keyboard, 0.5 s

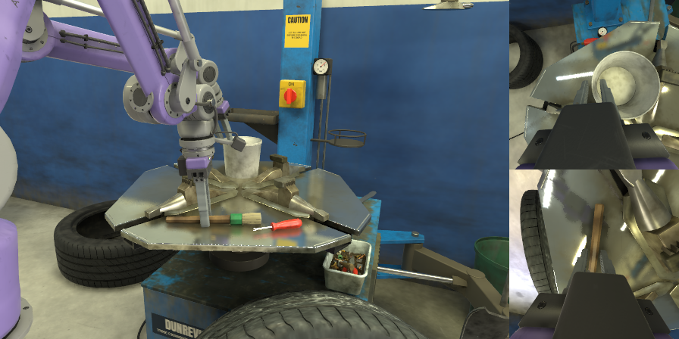R -96 308 684, 9 100 0, 0 0 100, 23. L -83 226 1075, 24 87 44, 90 -4 -43, 22. Camera 519, 1 28 96, 100 -2 0

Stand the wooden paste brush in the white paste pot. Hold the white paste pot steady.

R> r4 x23 L> x21
